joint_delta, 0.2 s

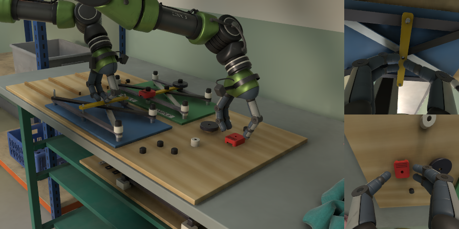R joints 18 26 50 -41 -67 -94, 574 -455 51, 0 0 -100, 0 100 0, 47, tips 0 -32 145, 12 32 146, -12 32 147. L joints -38 8 77 35 -63 118, 413 -112 59, -2 0 -100, 0 -100 0, 6, tips 0 12 129, 12 -11 131, -12 -11 131. Torso joints 817. Base. Camera -155 -964 429, 65 66 -37, 72 -69 4

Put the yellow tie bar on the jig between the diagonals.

R500506480496508512501t500500500i500500500m500500500 L500502487503510492494t500485490i500513492m500513491 B500500500
